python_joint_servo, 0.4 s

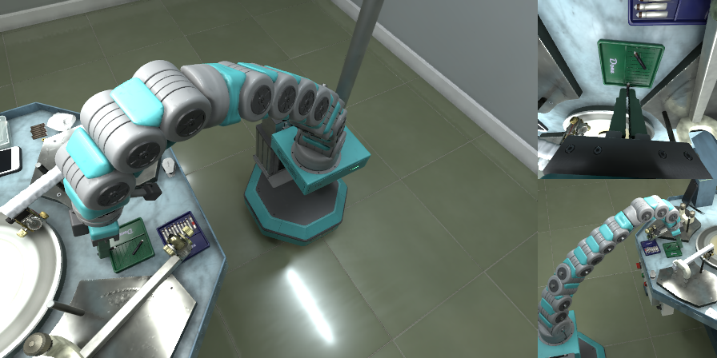R joints 58 13 8 6 -20 32 16, 215 -664 783, -1 -35 -94, 100 -2 -1, 4. Torso joints 210. Camera 516 -500 1354, -44 29 -85, 48 87 5
arm.servo_j([1.009, 0.227, 0.139, 0.106, -0.348, 0.555, 0.275])
arm.gripper.move(0.004)
torso.move(0.210)

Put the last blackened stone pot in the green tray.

arm.servo_j([0.990, 0.190, 0.170, 0.155, -0.298, 0.519, -0.017])
arm.gripper.move(0.000)
